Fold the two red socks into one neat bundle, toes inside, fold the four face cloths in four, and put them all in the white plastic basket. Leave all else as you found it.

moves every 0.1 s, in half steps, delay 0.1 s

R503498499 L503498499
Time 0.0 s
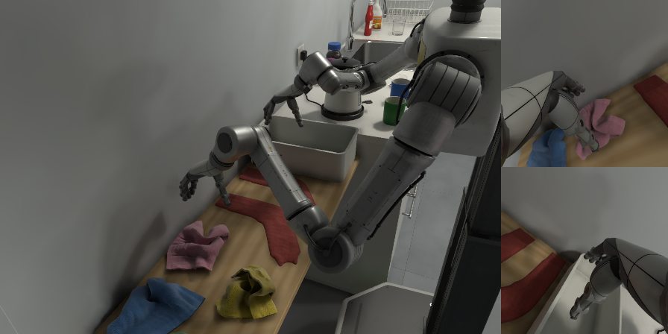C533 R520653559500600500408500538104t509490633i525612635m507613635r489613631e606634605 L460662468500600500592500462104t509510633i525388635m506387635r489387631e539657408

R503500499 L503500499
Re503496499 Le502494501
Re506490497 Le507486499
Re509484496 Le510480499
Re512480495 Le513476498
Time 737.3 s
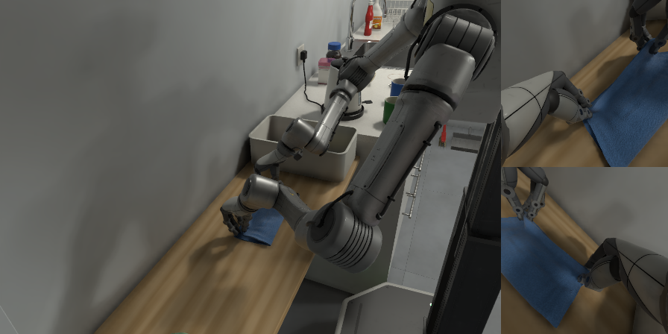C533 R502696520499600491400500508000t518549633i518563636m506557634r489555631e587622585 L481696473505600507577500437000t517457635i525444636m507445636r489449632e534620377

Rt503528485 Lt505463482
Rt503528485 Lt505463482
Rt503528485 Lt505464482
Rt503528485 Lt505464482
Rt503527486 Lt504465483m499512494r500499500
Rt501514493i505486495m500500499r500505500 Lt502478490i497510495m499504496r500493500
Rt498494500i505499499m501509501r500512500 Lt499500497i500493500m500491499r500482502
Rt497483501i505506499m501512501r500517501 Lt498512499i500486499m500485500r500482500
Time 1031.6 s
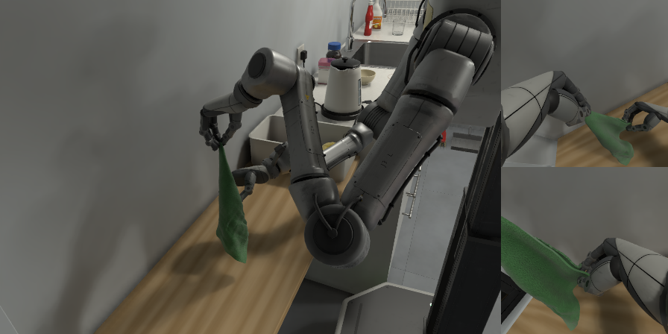C533 R476666464464537414408500538004t517542632i524561634m506563634r489560632e595645536 L476609451487599506591514462000t519450631i520441635m505441634r489445631e531617374

Lt502477488
Rr500498500 Lt502477488
Rm500499501 Lt502477488
Lt502477488
Rr500499500 Lt502477488
Rt500503499i500498499m500499499 Lt502477488
R500498500501500498500t501513496i499493498m500496498r500499500 Lt502477488
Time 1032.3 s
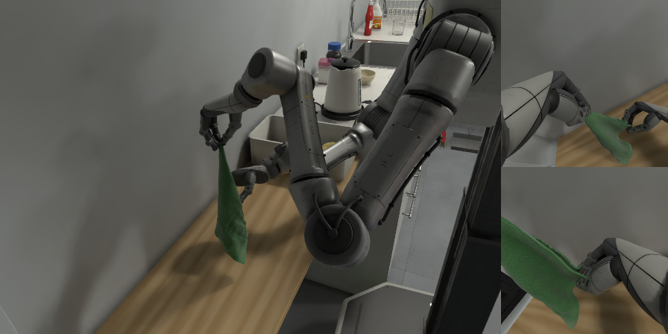C533 R476666464464537414408500538006t517539634i525562635m506562635r489558632e595645536 L476609451487599506591514462000t519450631i520441635m505441634r489445631e531617374

R497498501t502524491i498487495m500493497 Lt502477488
Rt503529486i497484493m499491496 Lt502477488
Rt503527487r500499500 Lt502477488
Rt503527486 Lt502477488
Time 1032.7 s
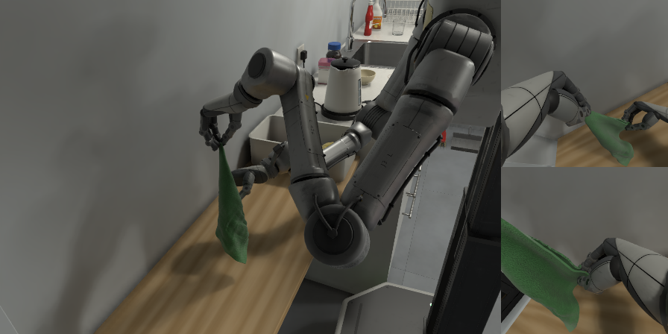C533 R475666464465538414408500538000t518545632i523560635m506558633r489557632e594644537 L476609451487599506591514462000t519450631i520441635m505441634r489445631e531617374

R503496504t503526487i499483493 Lt502477488
R506496510t503526487i499482493m500494498 Lt502477488
R509496516t503526487r500499500e496498523 Lt502477488
R512494527t503526487 Lt502477488
R513488535t503526487m500493497r500498500 Lt502477488
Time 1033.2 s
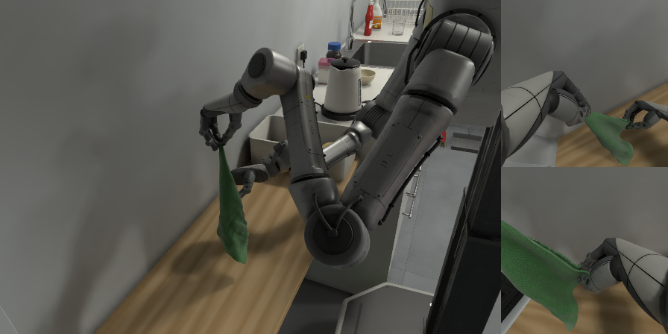C533 R476666465465538415408500538000t518547632i526559635m506557633r489556632e595644539 L476609451487599506591514462000t519450631i520441635m505441634r489445631e531617374

R516482541t503526487i495482492 Lt502477488
R515480543t503526487 Lt502477488
R511486529t503526487 Lt502477488
Rt503526487 Lt502477488
